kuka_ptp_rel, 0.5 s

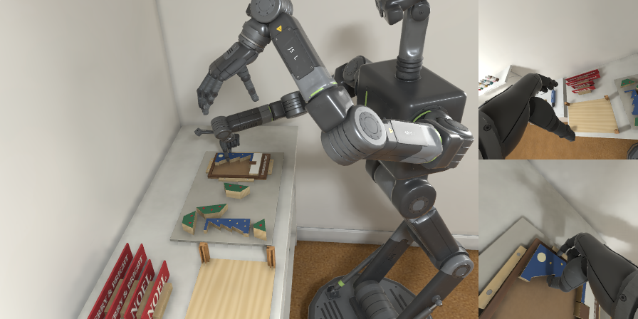R joints 38 44 -35 61 20 -99 109, 445 -550 42, -4 2 -100, -33 -94 -1, 31, tips 16 15 124, 15 78 125, 6 45 63, -10 43 56, -22 42 51. L joints 114 19 -57 74 68 -112 46, 502 108 620, 0 0 -100, -100 0 0, 96, tips 15 12 123, 21 -106 124, 4 -106 125, -13 -107 122, -28 -104 102. Torso joints 386. Base. Camera 616 958 1040, -12 -82 -56, -98 20 -9

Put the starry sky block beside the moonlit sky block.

R: PTP_REL {A1 -2.22, A2 3.60, A3 -0.87, A4 11.93, A5 1.47, A6 -2.10, A7 -3.41}
R: GRIP(36.1)
R: SET_thumb({thumb_x 0.1, thumb_y -2.6, thumb_z 0.0})
R: SET_index({index_x 0.0, index_y 1.8, index_z 0.0})
R: SET_middle({middle_x 0.0, middle_y -1.7, middle_z 8.3})
R: SET_ring({ring_x 0.4, ring_y -2.9, ring_z 6.5})
R: SET_little({little_x 0.1, little_y -2.1, little_z 6.0})
L: PTP_REL {A1 -0.07, A2 0.09, A3 0.02, A4 0.18, A5 0.02, A6 -0.01, A7 0.08}
